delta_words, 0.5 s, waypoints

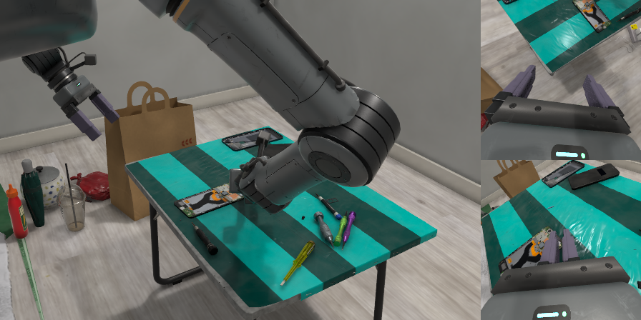R 21 594 1012, -6 51 85, 100 5 4, 13. L -326 520 1155, 63 77 -13, -21 0 -98, 94. Base. Camera 637, 0 47 88, 100 0 0

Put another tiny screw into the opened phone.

R right 28 down 1 near 25 tipnear 25 cw 23 tipleft 21 open 4 L right 1
